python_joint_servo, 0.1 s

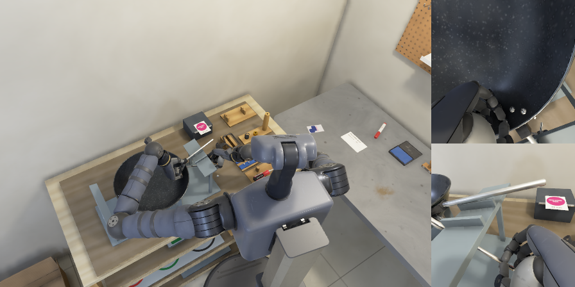R joints 40 27 -68 105 32 -46 76, 478 77 104, -14 64 -76, 98 20 -2, 0, tips 18 41 105, 19 56 107, 7 45 63, -11 43 56, -22 42 51. L joints 40 58 -42 110 90 -87 147, 460 195 180, 12 -87 -48, 26 -44 86, 0, tips 18 -35 106, 19 -55 107, 7 -45 64, -10 -43 57, -22 -42 52. Torso joints 729. Base. Camera -417 386 1478, 58 -22 -78, -33 -94 2
right.servo_j([0.702, 0.471, -1.180, 1.840, 0.553, -0.808, 1.321])
right.gripper.move(0.000)
right.move_thumb(0.018, 0.041, 0.105)
right.move_index(0.019, 0.056, 0.107)
right.move_middle(0.007, 0.045, 0.063)
right.move_ring(-0.011, 0.043, 0.056)
right.move_little(-0.022, 0.042, 0.051)
left.servo_j([0.701, 1.005, -0.731, 1.927, 1.565, -1.518, 2.562])
left.gripper.move(0.000)
left.move_thumb(0.018, -0.035, 0.106)
left.move_index(0.019, -0.055, 0.107)
left.move_middle(0.007, -0.045, 0.064)
left.move_ring(-0.010, -0.043, 0.057)
left.move_little(-0.022, -0.042, 0.052)
torso.move(0.729)
base.move(0.000, 0.000, 0.000)

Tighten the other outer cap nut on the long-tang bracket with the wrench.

right.servo_j([0.828, 0.434, -1.177, 1.673, 1.070, -0.907, 1.031])
right.move_thumb(0.022, 0.064, 0.088)
right.move_index(0.028, 0.026, 0.074)
right.move_ring(-0.010, 0.043, 0.056)
left.servo_j([0.655, 1.049, -0.720, 2.006, 1.462, -1.411, 2.445])
left.move_thumb(0.018, -0.040, 0.104)
left.move_index(0.019, -0.051, 0.106)
left.move_middle(0.007, -0.045, 0.063)
left.move_ring(-0.011, -0.043, 0.057)
left.move_little(-0.021, -0.041, 0.052)
